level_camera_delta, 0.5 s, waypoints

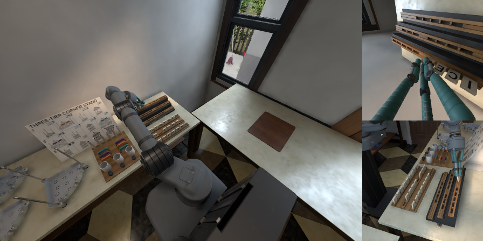R -323 679 766, 31 77 56, 15 54 -83, 11. Base. Camera 829, 0 76 65, 100 0 0

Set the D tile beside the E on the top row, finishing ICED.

R490504506503499499497 B500500500
